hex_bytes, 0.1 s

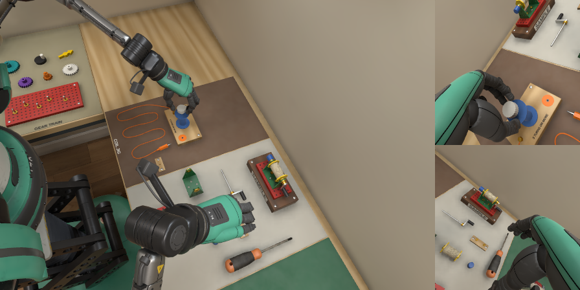R 31 557 140, 0 100 0, 89 0 45, 96, tips 15 -12 123, 21 106 124, 4 106 125, -13 107 122, -28 104 102. L -72 685 519, -2 100 -1, -100 -2 8, 32, tips 16 -24 125, 23 -70 125, 6 -70 125, -10 -40 66, -21 -39 60. Base. Camera 785, 5 87 50, 100 -6 0

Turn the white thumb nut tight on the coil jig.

8008008008008008000008008008008008008008008008008008008008008008008078047FC7F17F75A8AC2800800800800800800800800800800800800800800800800800800
